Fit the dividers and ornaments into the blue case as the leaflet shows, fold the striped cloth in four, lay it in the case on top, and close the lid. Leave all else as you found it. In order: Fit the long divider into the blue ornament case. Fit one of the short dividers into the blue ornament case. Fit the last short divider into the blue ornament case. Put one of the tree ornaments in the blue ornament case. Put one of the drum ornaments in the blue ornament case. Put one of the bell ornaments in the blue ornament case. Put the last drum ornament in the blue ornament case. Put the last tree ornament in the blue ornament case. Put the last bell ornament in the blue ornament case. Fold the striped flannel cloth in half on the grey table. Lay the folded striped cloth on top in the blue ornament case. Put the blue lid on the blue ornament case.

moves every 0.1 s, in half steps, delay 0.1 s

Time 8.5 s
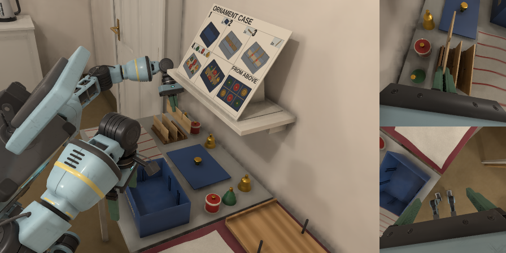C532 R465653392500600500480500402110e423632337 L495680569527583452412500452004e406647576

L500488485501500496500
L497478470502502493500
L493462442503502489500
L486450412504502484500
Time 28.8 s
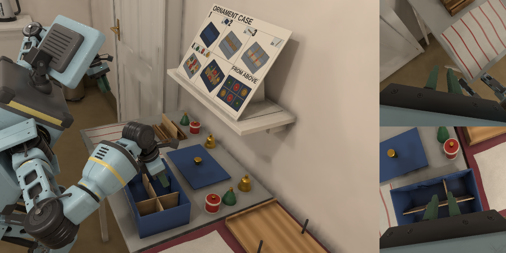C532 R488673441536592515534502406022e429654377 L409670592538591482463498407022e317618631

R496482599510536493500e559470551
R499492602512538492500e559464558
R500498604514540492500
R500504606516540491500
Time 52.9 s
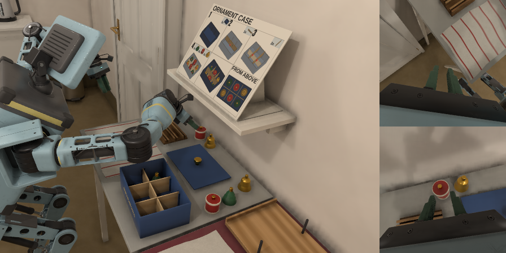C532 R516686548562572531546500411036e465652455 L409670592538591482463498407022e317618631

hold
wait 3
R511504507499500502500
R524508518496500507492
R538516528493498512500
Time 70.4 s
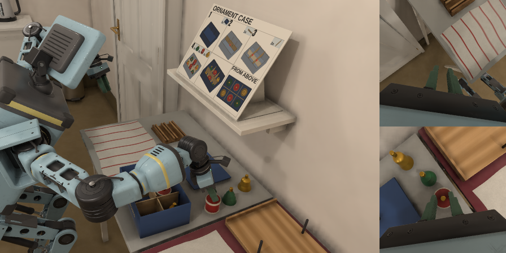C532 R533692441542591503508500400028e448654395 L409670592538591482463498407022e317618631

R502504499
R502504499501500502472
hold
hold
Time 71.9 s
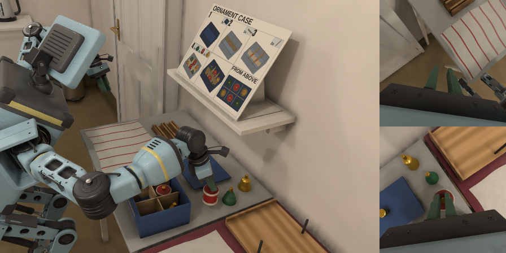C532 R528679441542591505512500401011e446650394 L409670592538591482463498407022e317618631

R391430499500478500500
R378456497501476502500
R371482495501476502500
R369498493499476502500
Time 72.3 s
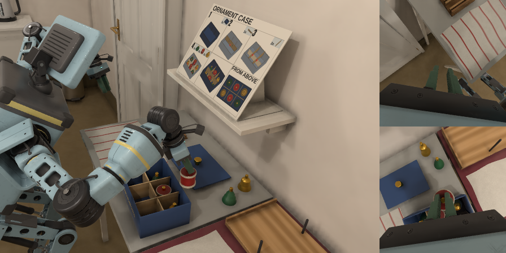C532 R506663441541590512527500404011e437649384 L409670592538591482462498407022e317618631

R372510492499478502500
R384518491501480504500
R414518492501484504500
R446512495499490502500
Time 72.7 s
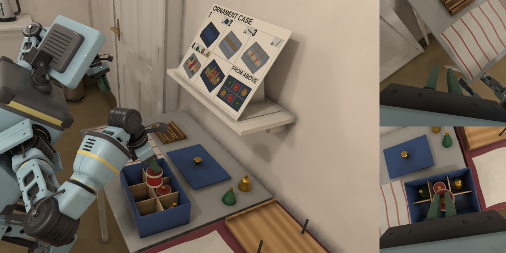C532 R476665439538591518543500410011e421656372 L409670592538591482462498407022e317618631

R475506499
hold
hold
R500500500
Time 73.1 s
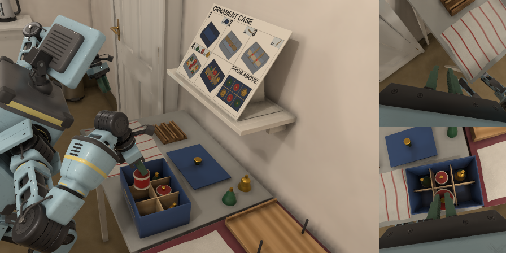C532 R471666439537591519546500411011e420657372 L409670592538591482463498407022e317618631

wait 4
R500516500
R498536501
R498566501502500499500
R496588501
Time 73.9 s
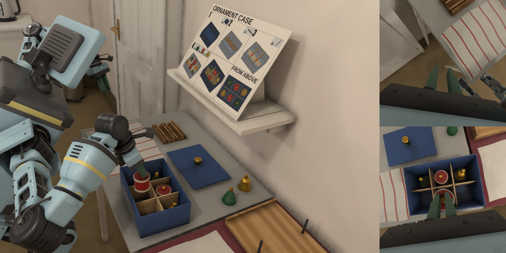C532 R471671439537591519546500411011e416659370 L409670592538591482463498407022e317618631

R496588501
R496572501
R498550501499500498500
R500532500499500498515
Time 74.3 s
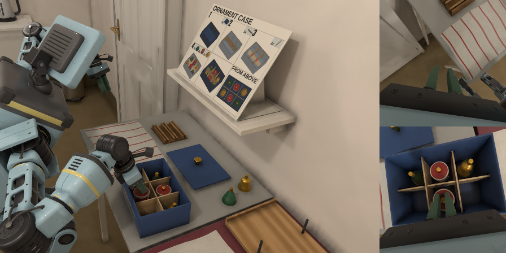C532 R471689439537591520546501411011e409661367 L409670592538591482463498407022e317618631

R500514500
hold
hold
hold
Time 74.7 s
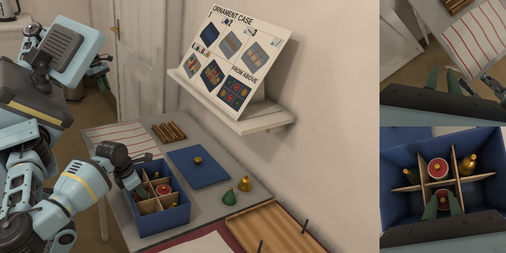C532 R471691439538590520546500411026e408661367 L409670592538591482463498407022e317618631

hold
R499486502
R501464502501500502510
R504436501
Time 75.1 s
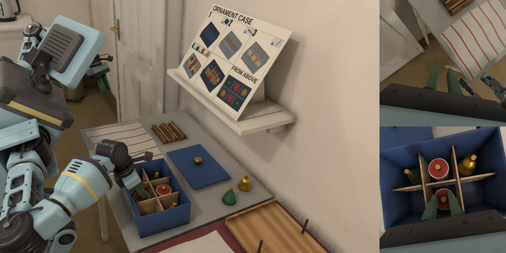C532 R471688440537591520546500411027e409660367 L409670592538591482463498407022e317618631

R511420501
R535430506499506498500
R566454512499512498500
R599480516501516496500
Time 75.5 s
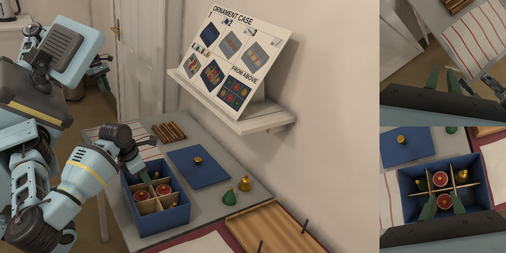C532 R479673441539590518542500409036e420657372 L409670592538591482463498407022e317618631

R622500518501520496500
R631516519500522494500
R633524521500524492500e568486553 Le498500501
R633528519502522491500
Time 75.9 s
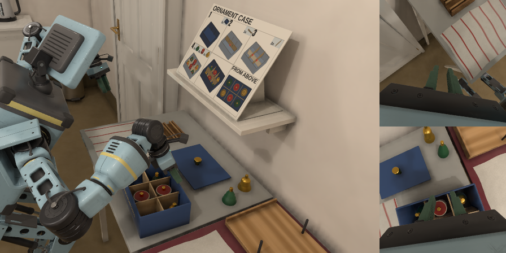C532 R502675444543589513529500404036e432655380 L409670592538591482463498407022e317618631

R630526517502522491500
R624530517502522491500
R613526516502518491500
R584520510502514491500
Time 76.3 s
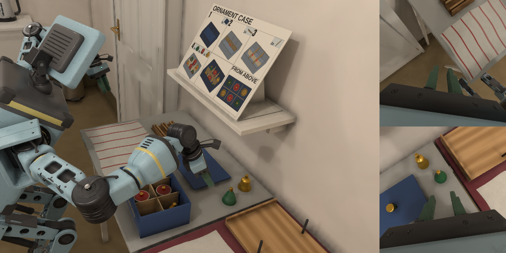C532 R530681448549587507513500401036e446653393 L409670592538591482463498407022e317618631

R554512507500510494500
R526504503
hold
hold
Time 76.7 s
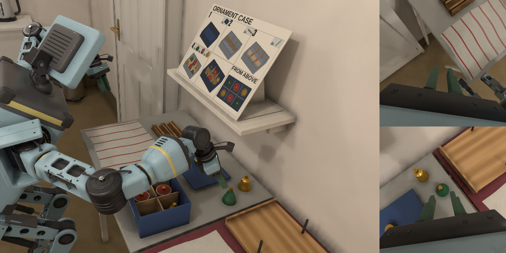C532 R540683450552585504508500400036e452653401 L409670592538591482463498407022e317618631

hold
hold
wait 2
R511510503
R523520508500500500492
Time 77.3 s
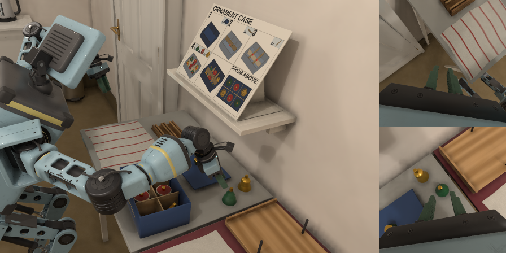C532 R540683450552585504508500400036e452653401 L409670592538591482463498407022e317618631

R535532512e514500525
R541538513
R533532507
R520528503
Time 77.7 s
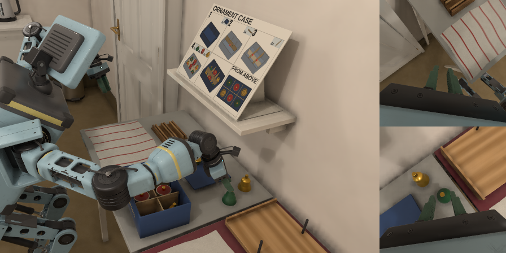C532 R547689452552585504508500400036e456654407 L409670592538591482463498407022e317618631

R509514502
hold
R502500499
R500500500500500500472
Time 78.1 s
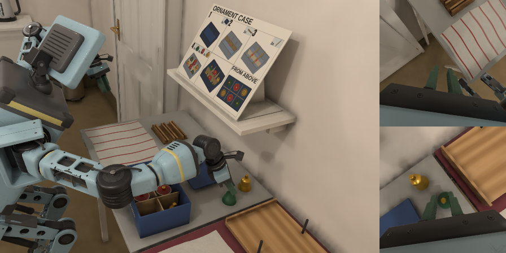C532 R550693452552585504508500400028e457655409 L409670592538591482463498407022e317618631

R500500500
hold
hold
hold
hold
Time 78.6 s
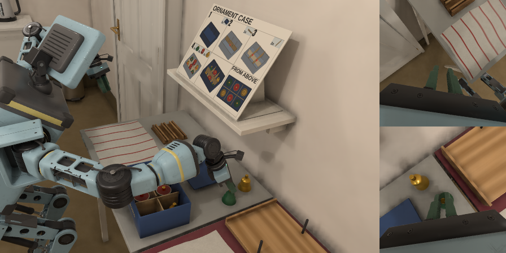C532 R550693452552585504508500400012e457655409 L409670592538591482463498407022e317618631

R499486498
R495466497
R476440490501500498500
R454422478503500495500
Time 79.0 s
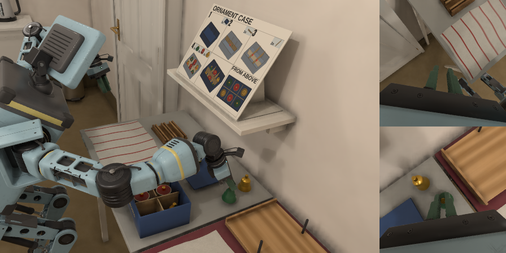C532 R549688452552585504508500400012e457654409 L409670592538591482463498407022e317618631

R427418465503500495500
R408424459
R396434454
R390446452
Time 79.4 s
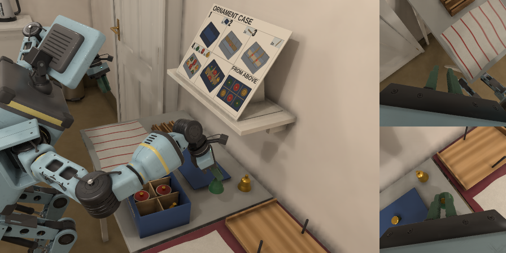C532 R529669443556583505508501400012e445651392 L409670592538591482462498407022e317618631

R385460449
R381470446501500504500
R380484446
R380498446499500504500
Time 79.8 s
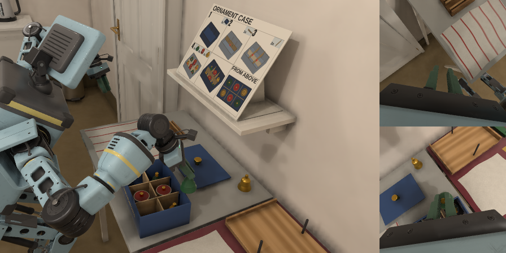C532 R507662433555583505508501400011e434653381 L409670592538591482462497407022e317618631

R386510448
R399516455499500504500e420528457
R426516468
R454512480499500504500
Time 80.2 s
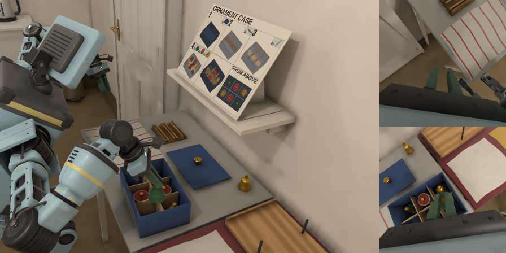C532 R482665422554584504507500400011e412659368 L409670592538591482462498407022e317618631

R478508490
hold
hold
hold
hold
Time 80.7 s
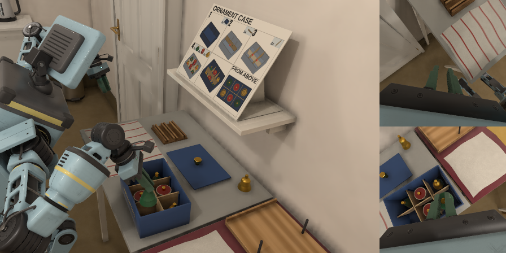C532 R480666421552585504507500400012e410660367 L409670592538591482463498407022e317618631

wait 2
R500514500
R500534500
R502564499
R502588499500498500500
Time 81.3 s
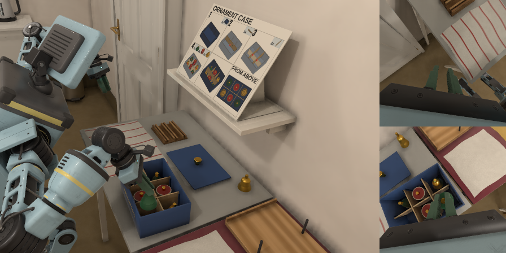C532 R480674421552585504507500400012e406661366 L409670592538591482463498407022e317618631

R500586500e464512490
R500572500
R501550502
R498532501500500500514
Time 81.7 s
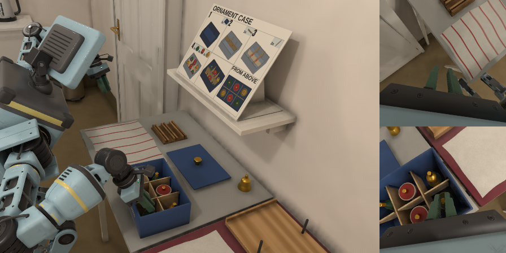C532 R480689421552585505508500400012e400663365 L409670592538591482463498407022e317618631

R498514501
hold
hold
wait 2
R500484500
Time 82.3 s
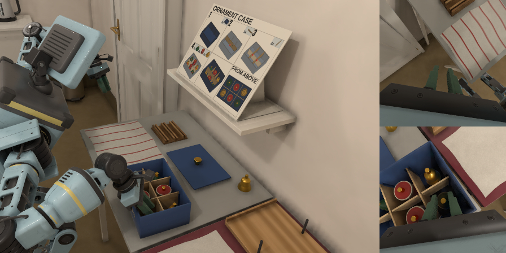C532 R480691421552585505508500400026e399662364 L409670592538591482463498407022e317618631

R500466500
R500446500
R499434502
R489438518499500504500e543494512
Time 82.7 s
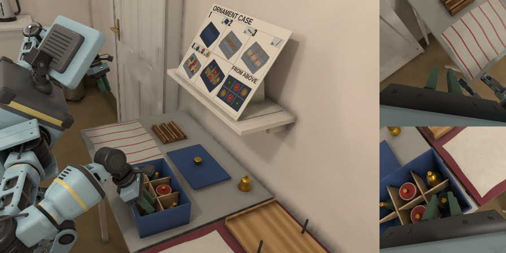C532 R480684421552585505508500400026e401662365 L409670592538591482463498407022e317618631

R477450536499500511500
R465462556500500515500
R457472567499500517500
R464482555498500515500
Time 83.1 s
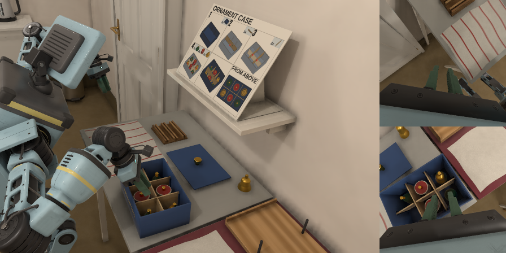C532 R474672430545589504508501400026e415658370 L409670592538591482463498407022e317618631

R477490534498500509500
R490496516499500504500
R497500505501500502500
hold
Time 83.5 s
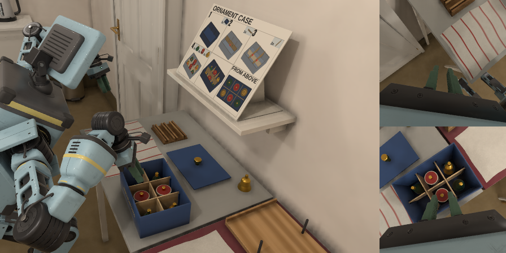C532 R469670436540592503508500400026e420656372 L409670592538591482463498407022e317618631

hold
R500500500
B500498500
B499494500
B498489500
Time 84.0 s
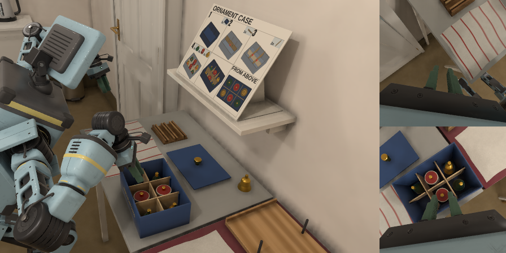C532 R470670435540592503508500400026e421656371 L410670591538591482463497407022e317618630

B497485500
B497482500
B497479500
B496475500
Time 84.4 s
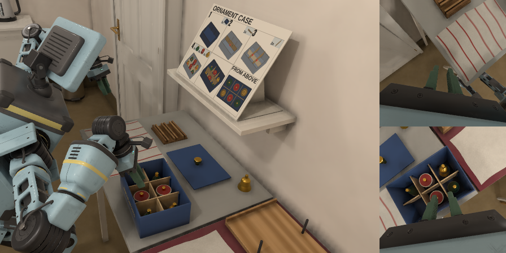C532 R472670428540592503508500400026e423656364 L412670584538591482463498407022e320618623

B495472500
B495469500
B494467500
B494466500
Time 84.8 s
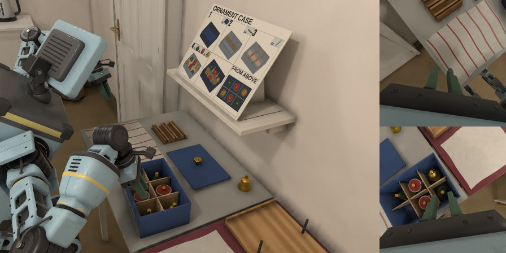C532 R476670415540592503508500400026e427656351 L416670571538591482463498407022e324618610

B494464500
B494463500
B494462500
B494462500
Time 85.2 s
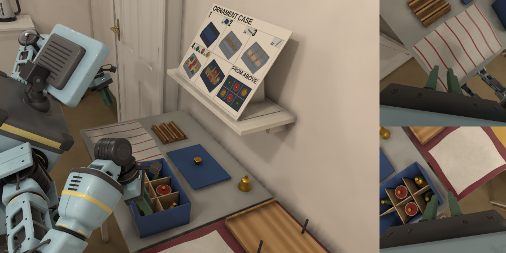C532 R481670399540592503508500400026e432656335 L421670555538591482463498407022e328618594

B493462500
B493464500
B494465500
B495466500
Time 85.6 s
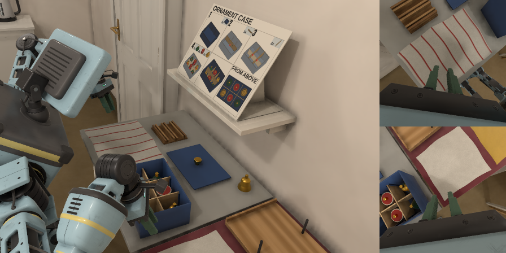C532 R486670383540592503508500400026e437656319 L425670539538591482463498407022e333618578

B495468500
B495471500
B495474500
B496477501
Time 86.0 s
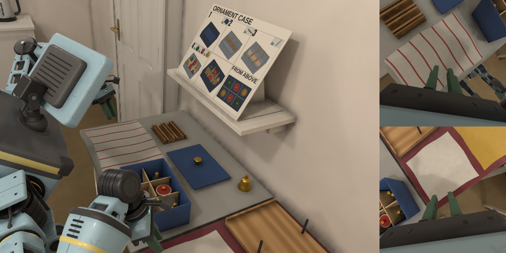C532 R490670371540592503508500400026e441656307 L429670527538591482463498407022e337618566

B497480501
B498484500
B498488499
B498492500
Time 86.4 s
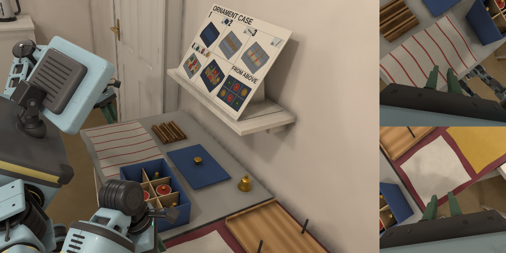C532 R492670364540592503508500400026e443656300 L432670520538591483463498407022e339618559

hold
hold
hold
hold
